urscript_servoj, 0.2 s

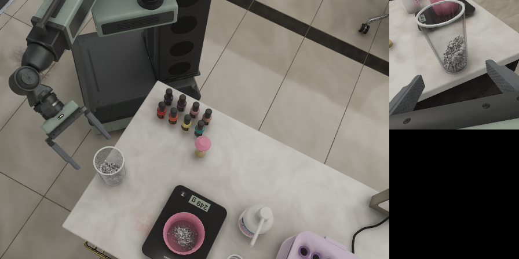R joints -55 33 55 -71 -77, 253 634 860, -45 71 -54, 84 54 0, 110. Torso joints 500. Camera 178 1053 1926, -20 -35 -92, -95 30 9
servoj([-0.9578, 0.033, 0.9597, -1.2450, -1.3468])
rq_move(0)
set_torso([0.500])

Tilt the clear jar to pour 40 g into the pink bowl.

halt
